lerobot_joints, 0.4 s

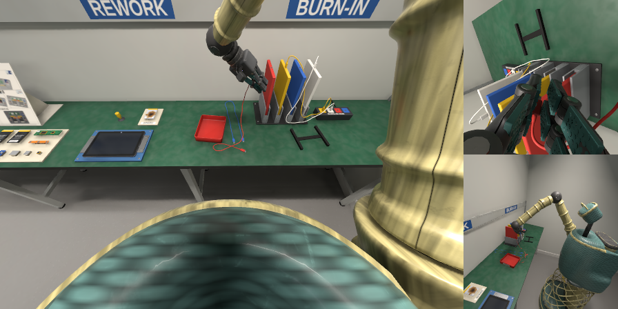R joints 146 -5 25 101 -55 -75 79, 727 -126 257, 9 -70 -71, 44 67 -60, 11. Torso joints 550. Base. Camera 123 -1 608, 58 0 -81, 0 -100 0
{"j1.pos": 145.6, "j2.pos": -4.7, "j3.pos": 25.3, "j4.pos": 101.0, "j5.pos": -55.5, "j6.pos": -74.8, "j7.pos": 79.2, "grip.pos": 10, "t1.pos": 550.2, "forward.pos": 0.0, "left.pos": 0.0, "turn_left.pos": 0.0}

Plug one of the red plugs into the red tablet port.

{"j1.pos": 145.2, "j2.pos": -5.3, "j3.pos": 19.5, "j4.pos": 88.8, "j5.pos": -47.1, "j6.pos": -76.2, "j7.pos": 98.3, "grip.pos": 0, "t1.pos": 550.2, "forward.pos": 0.1, "left.pos": 0.0, "turn_left.pos": 0.0}
